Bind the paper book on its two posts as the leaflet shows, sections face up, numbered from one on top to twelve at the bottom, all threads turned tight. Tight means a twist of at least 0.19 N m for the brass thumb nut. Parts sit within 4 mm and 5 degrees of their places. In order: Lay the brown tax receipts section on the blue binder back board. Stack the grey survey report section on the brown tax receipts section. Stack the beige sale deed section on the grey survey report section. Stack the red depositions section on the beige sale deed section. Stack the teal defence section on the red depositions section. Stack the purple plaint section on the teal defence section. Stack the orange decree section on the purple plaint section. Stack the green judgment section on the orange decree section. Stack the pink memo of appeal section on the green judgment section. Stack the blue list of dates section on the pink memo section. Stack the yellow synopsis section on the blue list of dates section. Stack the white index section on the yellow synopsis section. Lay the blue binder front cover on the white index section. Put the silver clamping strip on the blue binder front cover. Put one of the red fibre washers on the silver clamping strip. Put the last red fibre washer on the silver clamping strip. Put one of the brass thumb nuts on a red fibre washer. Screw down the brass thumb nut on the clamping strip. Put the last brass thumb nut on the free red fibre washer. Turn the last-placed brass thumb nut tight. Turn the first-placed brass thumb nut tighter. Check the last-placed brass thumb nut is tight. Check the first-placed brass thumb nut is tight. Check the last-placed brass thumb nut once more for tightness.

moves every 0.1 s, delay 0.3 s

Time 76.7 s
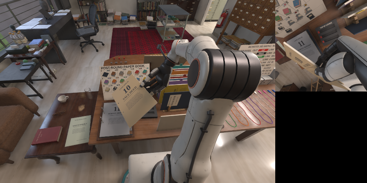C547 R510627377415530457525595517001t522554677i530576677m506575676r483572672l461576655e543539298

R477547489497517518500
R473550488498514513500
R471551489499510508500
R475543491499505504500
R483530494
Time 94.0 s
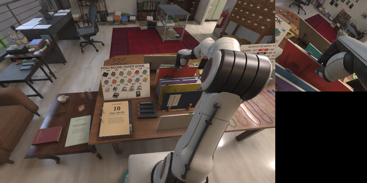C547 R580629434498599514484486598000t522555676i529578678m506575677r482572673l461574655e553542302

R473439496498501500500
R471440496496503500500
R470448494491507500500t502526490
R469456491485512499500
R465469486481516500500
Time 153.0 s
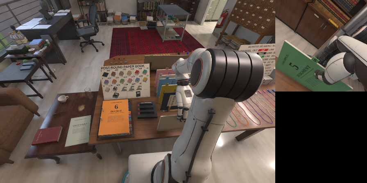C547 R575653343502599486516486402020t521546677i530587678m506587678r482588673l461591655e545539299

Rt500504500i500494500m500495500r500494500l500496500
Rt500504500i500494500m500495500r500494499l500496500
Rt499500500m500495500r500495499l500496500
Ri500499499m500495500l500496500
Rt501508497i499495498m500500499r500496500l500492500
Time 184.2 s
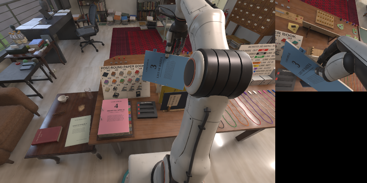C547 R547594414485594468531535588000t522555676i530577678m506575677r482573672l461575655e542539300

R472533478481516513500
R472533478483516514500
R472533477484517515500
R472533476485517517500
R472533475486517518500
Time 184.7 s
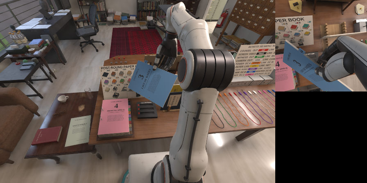C547 R530610401454572449543569558000t522555676i530577678m506575677r482572672l461575655e541543308

R472533475487517518500t501529489i499484494m500496499
R472534475489517518500
R472535475491517519500
R473535475492517520500
R473537475493518520500
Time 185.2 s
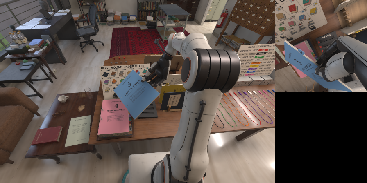C547 R512627389420539455531592525000t522554677i530577678m506575677r482572672l461575655e543543307

R473539475494518520500
R473542476496517520500
R473548477497515516500t502530487i499486494
R473552479498512511500
R478548483499507506500
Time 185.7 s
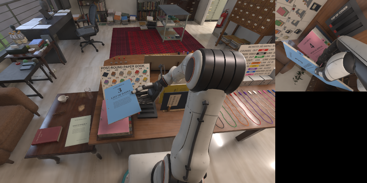C547 R495645378402500481498600508001t522554677i530576678m506575677r482572672l461575655e545543306

R485538488
R492523493
R496512496
R498505498
hold
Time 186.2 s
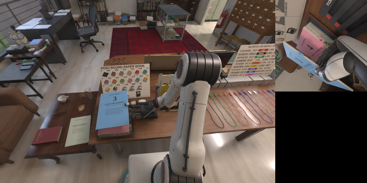C547 R483668370401484494484598507001t522554677i530576677m506575677r482572672l461575655e546552321

hold
hold
hold
hold
R501499499
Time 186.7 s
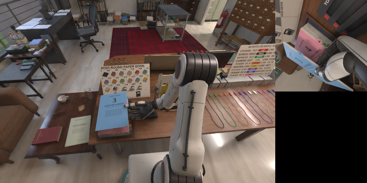C547 R482671370401486494485599507001t522554677i530576677m506575677r482572672l461575655e545554323

hold
R501499499
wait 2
R502503498500501501500
R503507497499501502500
R502508497
R501506499
R499504499
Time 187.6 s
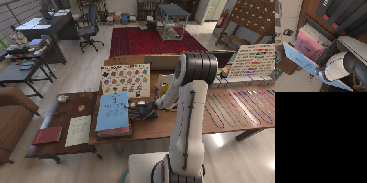C547 R483672370401485495485599507001t522554677i530576677m506575677r482572672l461575655e545554323

R499502499
R500501498
R502500498
R503500499t502531487m500497499r500499500
R503500500
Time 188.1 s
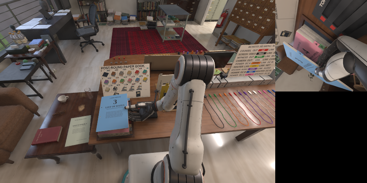C547 R483675369401484495484599506001t522554677i530576677m506575677r482572672l461575655e546557326

R502500501
R501499501501500500500
Rm500496498r501497499
R501498499500500500500
hold
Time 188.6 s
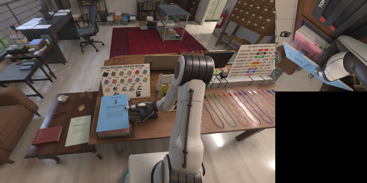C547 R483676369401485495484599506001t522554677i530576677m506576677r482573672l461575655e546557327

R501499499
R501499499
hold
R501499499500500499500t501524491i499489496m500498499r500499499
R500498499501500492500t500508498i499496499m500499500r500499500
R499497498502500485500t500499500i500501500m500501500r500501500
R497497498502500483500t500499500i500501500m500501500r500501500l500502500
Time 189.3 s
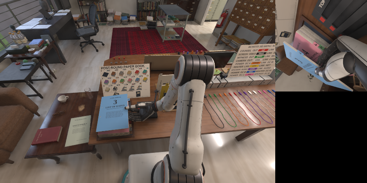C547 R483676369401485495485599507001t522554677i530576677m506575677r483572672l461575655e546557326

R497498499501500482500t500501500i500499500m500499500r500499500l500501500
R497498499501500482500t500501500i500500499m500500499r500499500l500501500
R496497498501500482500t500498499i500502499m500502499r500502500l500503500
R495498498501500481500t500493499i500510500m500509500r500509500l500507500
R495499498502499481500t500498499i500505500m500506500r501506498l500508500
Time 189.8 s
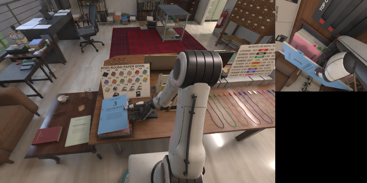C547 R482677369401511495511599509004t522552677i530578678m506577678r482574672l461577655e540547314

R495499498502499482500t500495500i500507500m500509500r501509499l500509500
R495499498501500482500i500503500m500504500r500510499l500508500
R495499498501500481500m500504501r500511500
R494499499501500481500i499501500m500502501r499506500l500503500
R494499499502500482500i499500500m500500501r499499501
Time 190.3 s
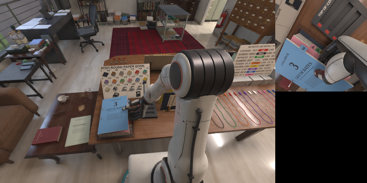C547 R481678369410544496543589512016t522548676i530586678m506585677r483583672l461586655e533539299

R497499499502499483500r500496501
R508498500501499489500m500499500
R520498502i500498500r500498500
R526498502
R526495502500499500500i500498500
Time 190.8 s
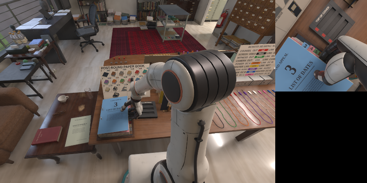C547 R479679369430572498571569515023t522545676i529591678m506589678r482591672l461592655e528537292

R521481503500493496500
R517464506501486492500t500499500
R519450510502481489500t500501500i500499500
R525446513503478487500t500501500
R532448516505476487500
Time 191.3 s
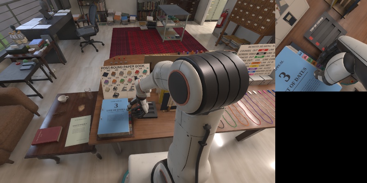C547 R491675370434575495573566518022t522545676i529589678m506588678r482589673l461592655e531536289

R538455517505476488500
R544463519506476488500
R549470520507476489500i500499500r500499500l500499500
R553477520509476490500m500499500
R556484520510477490500
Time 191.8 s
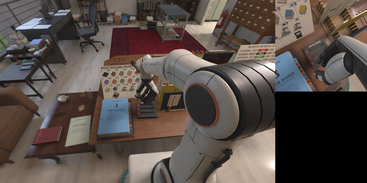C547 R508649377458588479572546552021t522545676i529588678m506588678r482589673l461592655e535533278

R557488520511477491500
R556490520512477492500
R550491517511480494500
R545492515511482495500
R541493514510484496500
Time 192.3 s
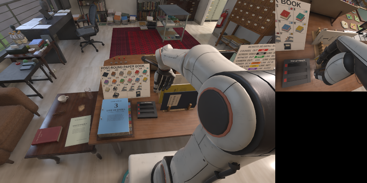C547 R538638388485597481546524585020t522545676i529587678m506587678r482588673l461591655e538532273

R536495511509486497500
R535496511509487498500
R534497510508488498500
R533498511508488498500
R532500511508488499500
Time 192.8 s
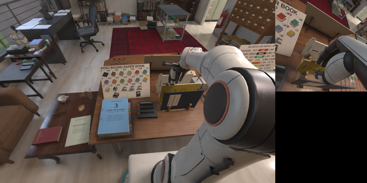C547 R562635397497600496515505599020t522545676i529587678m506587678r482588673l461591655e540532273

R532503510508488500500
R527504508507490500500
R518505506505493500500
R508504503503497500500
hold
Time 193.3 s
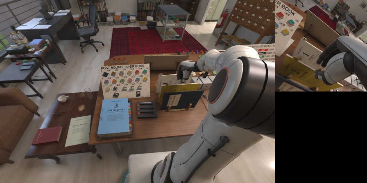C547 R580635404498600509491491599020t522545676i529587678m506587678r482588673l461591655e546534281

R500500499501500500500
hold
hold
R499499499
hold
